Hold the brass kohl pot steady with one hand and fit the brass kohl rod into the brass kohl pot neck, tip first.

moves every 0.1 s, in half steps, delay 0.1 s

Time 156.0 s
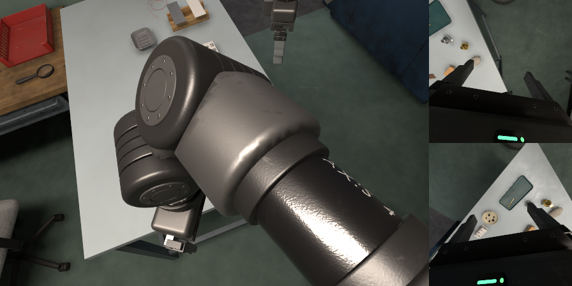C561 R527618377500600500476500403110e584534396 L481608275500600500476500403110e529532232

hold
R500502500500498500500 L500502502502506500500
R498504500500494500496 L501506504504514501497
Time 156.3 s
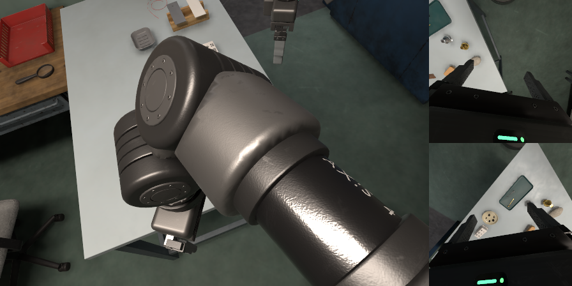C561 R527618377500600500476500403110e584534396 L481608275500600500476500403110e529532232

R496508499500488500500 L499516508509528502500
R494512499500482500496 L500524512511544504497
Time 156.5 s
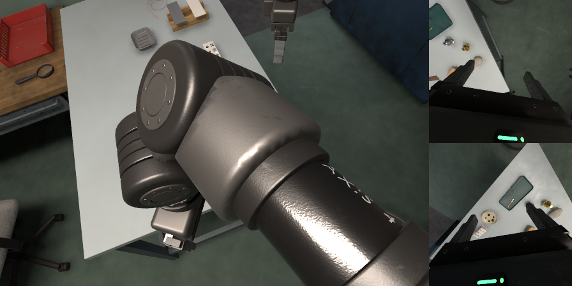C561 R527618378500600500479500402106e584534396 L481608276500600502471501404107e529532231

R490518500500474500500 L499534516515560505500
R488524500500468500494 L498538521520572509497
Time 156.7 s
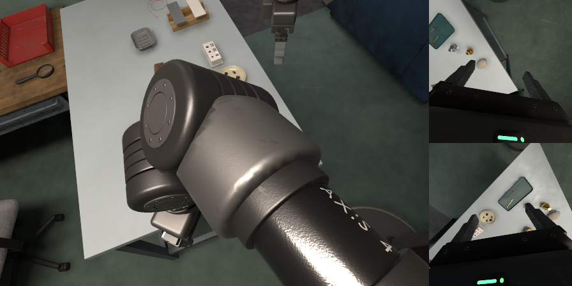C561 R526620377500600500486500401102e584534396 L481611277499600506455505411104e527533228

R484528501500462500500 L498542523520578510500
R482532499498456500495 L498542525521580514497e484516456
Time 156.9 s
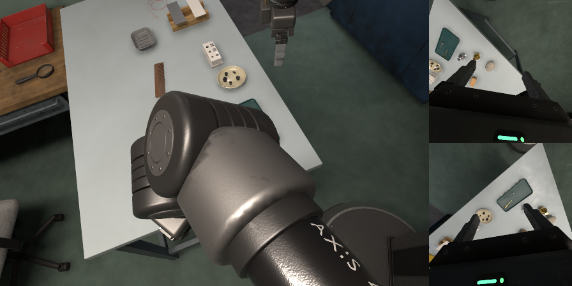C561 R525623378500600500501500400096e582536396 L481616280498599515429509430101e524535222

R482534501498452500500 L500542524521578516500e487514462
R482536501498450500494e479524496 L500542524522578520500
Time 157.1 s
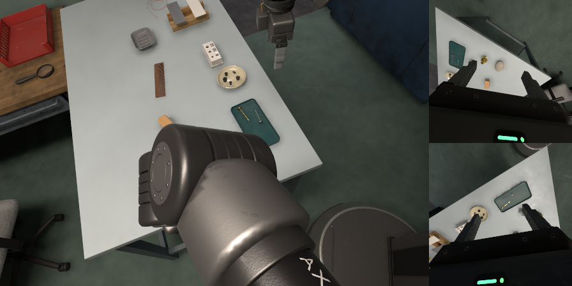C561 R523625377500600499513499401091e580537395 L481620282498598520416509446098e524536220

R482536501500450500500e477530498 L500542524521578525500e481532461
R480536500500450500494e476538500 L498542523521576527495e477540462
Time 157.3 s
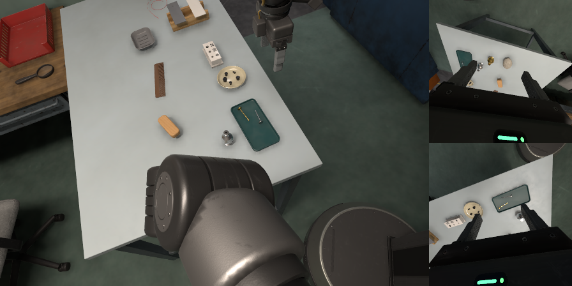C561 R521629378501600499529499404085e579539395 L481624284498596528404506471098e522538217

R480536500500450500500e478536500 L498542523522576529500
R480538502498450500495e479528496 L498542523520576531497e480544467
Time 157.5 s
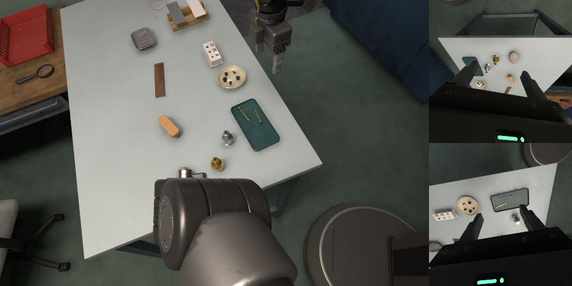C561 R519632378501600499545498411079e576542395 L481628286497594535400498497093e520542213

R480538502498450500500e480526493 L500542524521574535500
R482536501498450500494e481532495 L500540522519572539497
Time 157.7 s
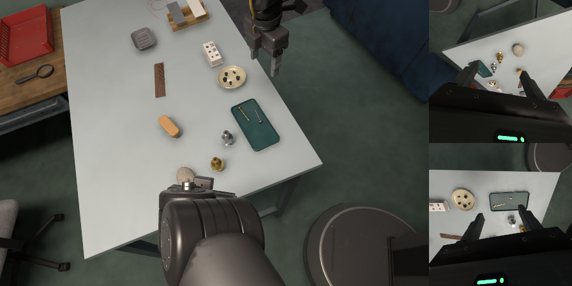C561 R517636378501600498560498420074e574545394 L481632289497591542403487522090e518545211

R482536499498448502500 L500540522520570541500e485544476
R480536502498448502494e481534495 L500540522520568543497e483556473
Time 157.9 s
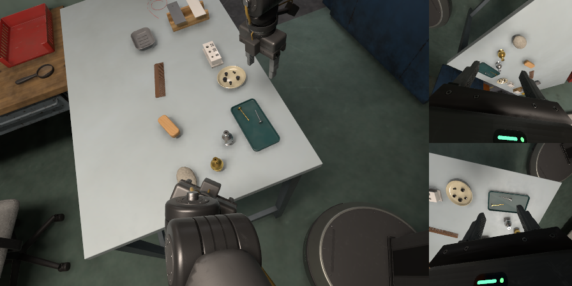C561 R515641378501600498576497435068e571550393 L481637292496586550418469547087e516551207

R480536502500450502500e480532493 L498540523521566545500e485558474
R480538502500450500494 L498542523519566549497e486560480
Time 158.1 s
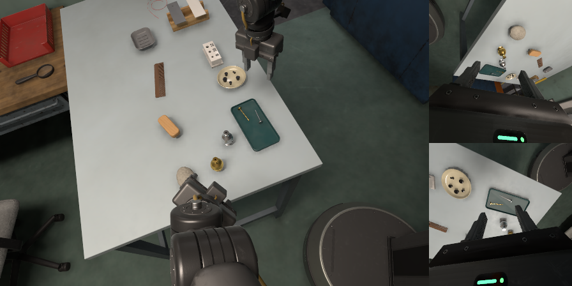C561 R513644378501600498586498449062e569553393 L480641294496582557436454561084e515557205

R480536500498450500500e479528488 L498540523518564552500e488558482
R482536501498450500495e482532491 L500540522518562554497e491556485
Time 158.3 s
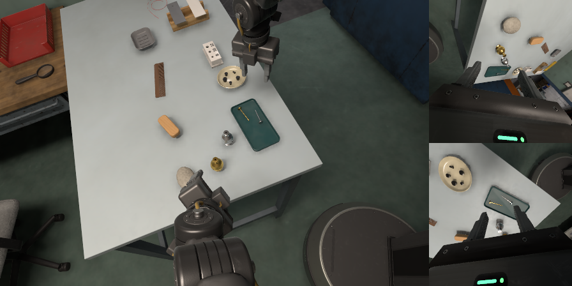C561 R511648378502600497593497464056e567556391 L480645296495578563459441570081e513563203

R482536501498450502500e482532491 L500538522519560558500e494554487
R480536502498450502494e482532489 L500540522519558558500e495564487
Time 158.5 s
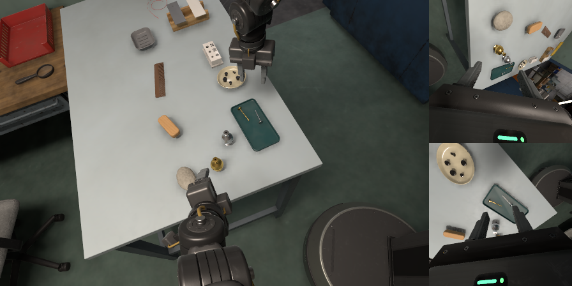C561 R510651378502600497597497477051e566558391 L480648298495574567480433572078e513566202

R480536502498450502500e481532487 L500540522519556559500e494564491
R482538499498450502495e481532485 L500540520520554561495e497568493
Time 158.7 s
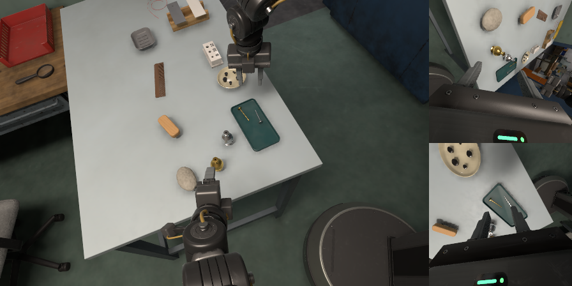C561 R508654379502600497600498493045e564560390 L480652300495569573507428569078e512571201

R480536500498450502500e483534485 L500540520518550566500e502566498
R482536501498450502496e483538485 L498538521519548568497e502566500
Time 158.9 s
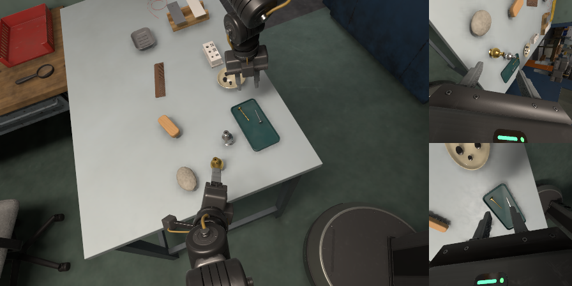C561 R506658378502600496599498510040e562564388 L480656302495563578534428560073e512578201

R482536501498454502500 L500538522517546568500e503564506
R482536501498458502497 L500538522517544570497e507572503
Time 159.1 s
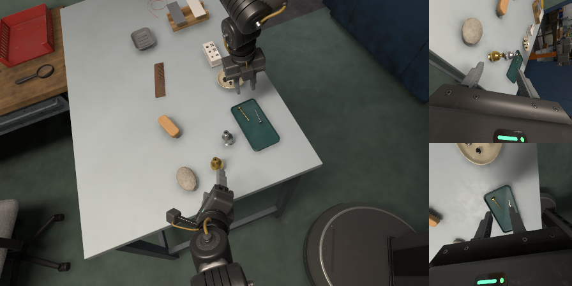C561 R504662379502600496596499527036e560567387 L480660304494556582559436549070e512584201

R482536501500466502500 L500540522517542572500
R482536501500472500500e481536477 L500540520517538572500
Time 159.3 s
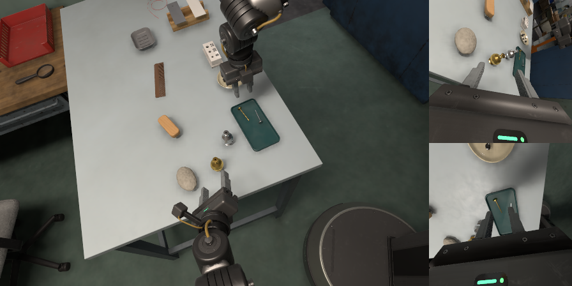C561 R502665379502600496592500540033e559570385 L480663307494550586579450535067e513591202

R486534501500480500500e484538481 L500540522517534570500
R488530500498486500500 L500540524516528562497e515568528
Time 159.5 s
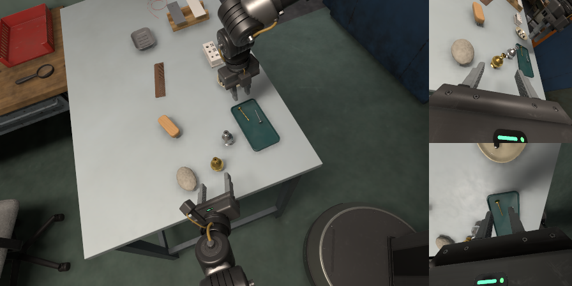C561 R500670379503600496587499549033e556575381 L480668309494542591595474519067e514600205

R488524502 L499536527513520548500e519566527
R492522501 L501536526509514535500e520564523
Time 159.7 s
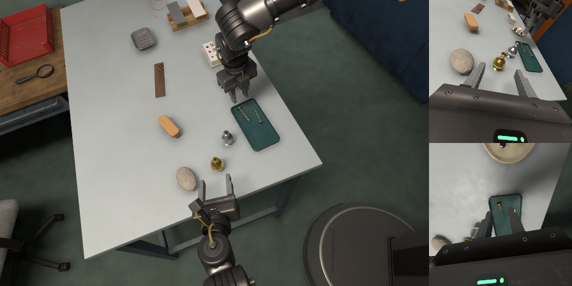C561 R499672379503600496586500551033e555576380 L480671311494538592599488512064e515603206

R494514499 L500526522506508521500
R498510500e499518496 L499520514
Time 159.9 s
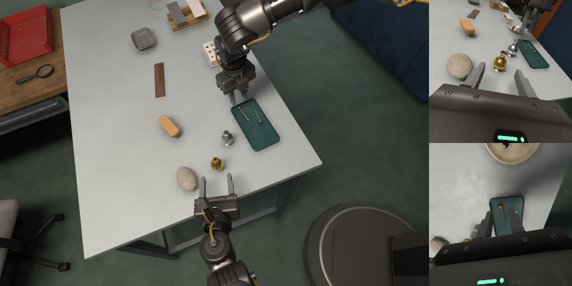C561 R498673379503600495586500552033e554579379 L480674314494535594600498507064e517610209

R498506500e501516496 L500510510
hold
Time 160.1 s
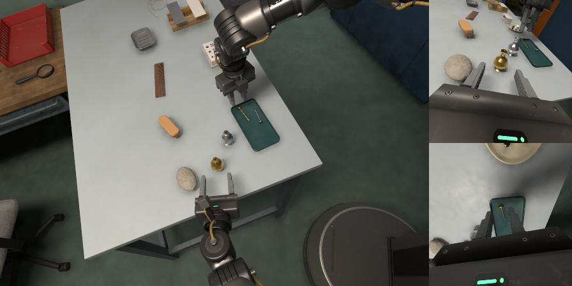C561 R498675379503600496586500552033e554580378 L480676315494534594600500506064e518613211

L500500502
hold
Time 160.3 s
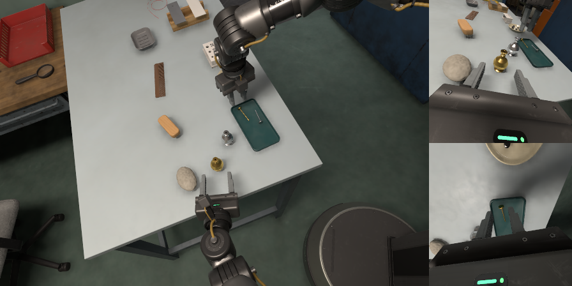C561 R498675379503600495586500552033e554581378 L480676316494534594600500506064e518614212

hold
hold
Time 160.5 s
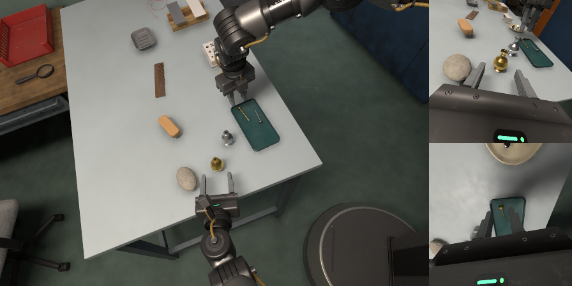C561 R498675379503600496586500552033e554581378 L480677316494534594600500507064e518614212

R500502500500498500497 L500500500500500500497
R502506500 L501502504500500500497
R502512498 L500504510
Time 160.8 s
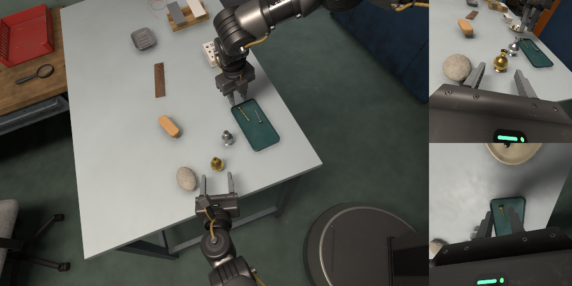C561 R498675379503600496585500552030e554581378 L479677316494534594600500507064e518614212

R502522498500500500497 L500506520500500500497
R502532498500500500494 L499508529500500500495
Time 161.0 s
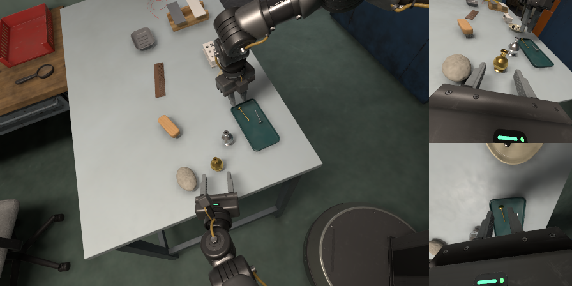C561 R498676379503600496585500552030e554582378 L480677316494534594600500506061e519614213

R502536498 L500512535
R501534496 L497514537
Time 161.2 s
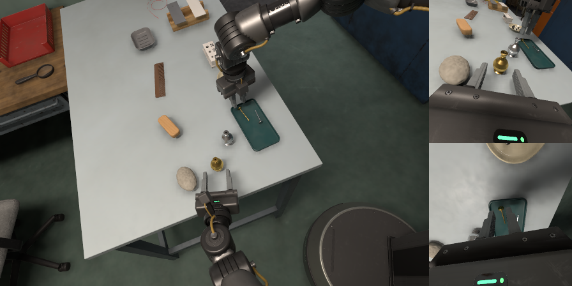C561 R498679379503600496585500552024e554584377 L479678319494534594600500506056e519616215

R500528498 L497514537
R500522498 L498512535
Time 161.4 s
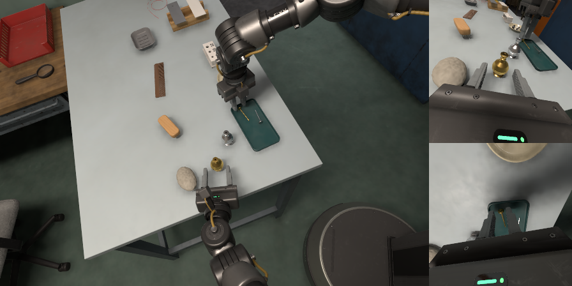C561 R498682378503600495585500552024e553586376 L479679323494534594600500506056e521618220

R500514500 L499510527
R502508500 L499506518
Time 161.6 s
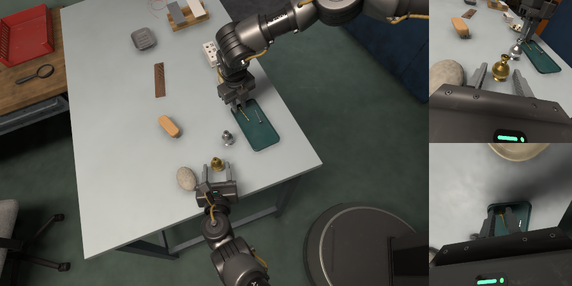C561 R498685378503600496585500552024e553588375 L479681326494534594600500506056e522620224

R502504500 L500504510
hold
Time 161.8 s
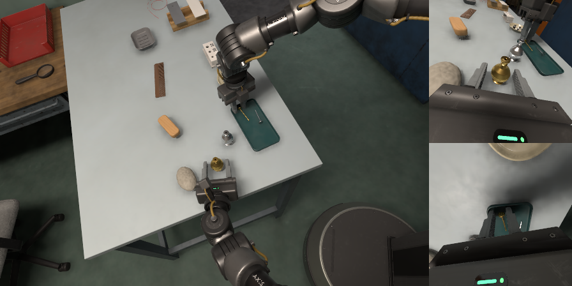C561 R498686378503600496585500552024e553589375 L479681328494534594600500506056e524621227

hold
R500500500500500500486 L500500500500500500477
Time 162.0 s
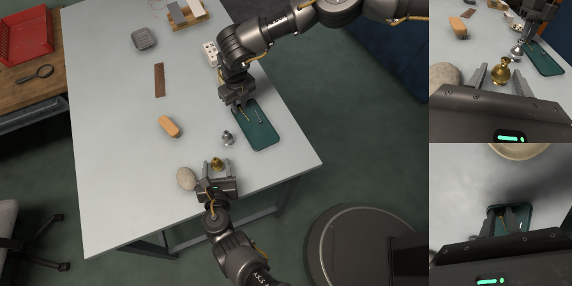C561 R498686378503600496585500552024e553589375 L479681329494534594600500506056e524621227

hold
hold
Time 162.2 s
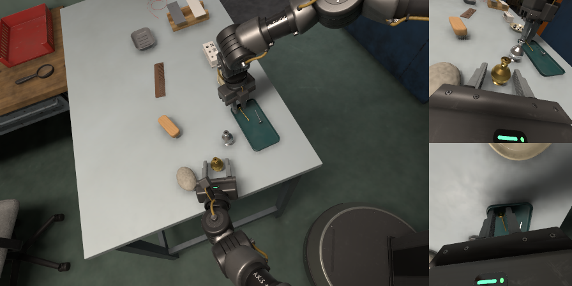C561 R498686378503600496585500552023e553589375 L479681329494534594600500506053e524621227

hold
hold
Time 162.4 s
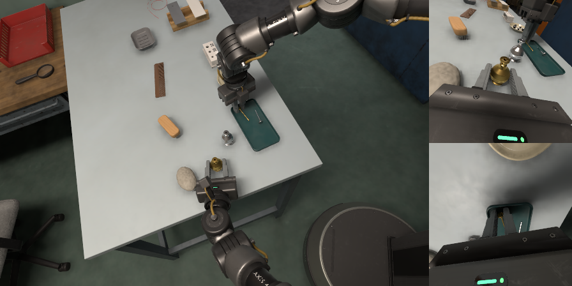C561 R498686378503600495585500552014e553589375 L479682329494534594600500506038e524621227

hold
R500498500 L502498500500500500493
R500494500 L502498500500500500504
R500486500
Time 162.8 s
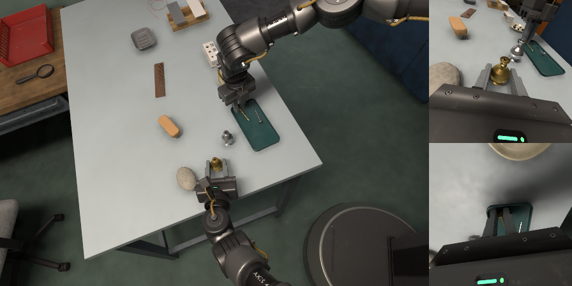C561 R498686378503600496585500552014e553589375 L479682329494534594600500506038e524621227

R500472498
R497456494
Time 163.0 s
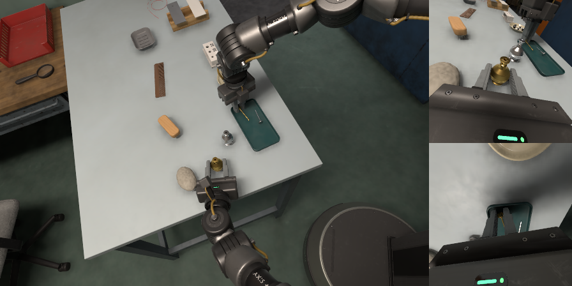C561 R498684378503600496585500552014e553587376 L479681329494534594600500506038e524621227

R496436491
R495424487
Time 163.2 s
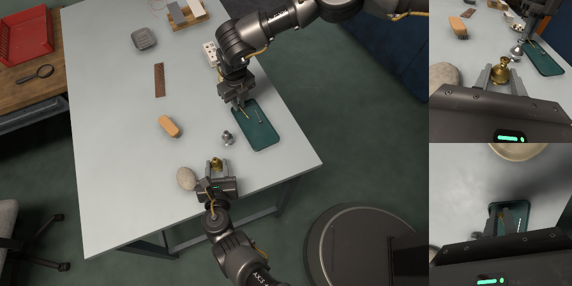C561 R498681378503600496585500552014e553586377 L479681329494534594600500506038e524621227

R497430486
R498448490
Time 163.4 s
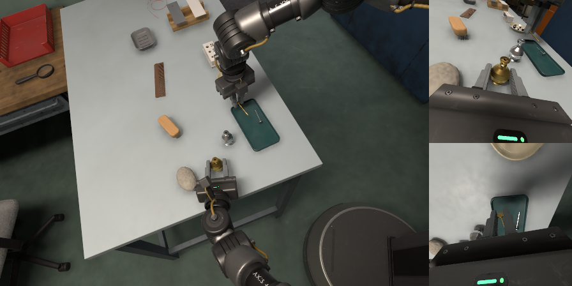C561 R498674377502600496585500552014e554581378 L479681329494534594600500506038e524621227

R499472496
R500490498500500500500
